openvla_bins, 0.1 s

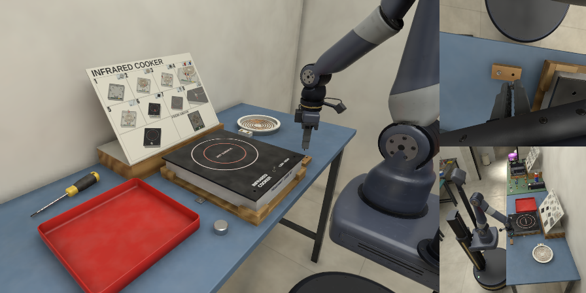R 282 -8 897, 0 90 44, -23 43 -87, 8. Base. Camera 466, 0 -89 -45

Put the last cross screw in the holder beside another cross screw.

128 134 131 127 157 142 0 128 128 128
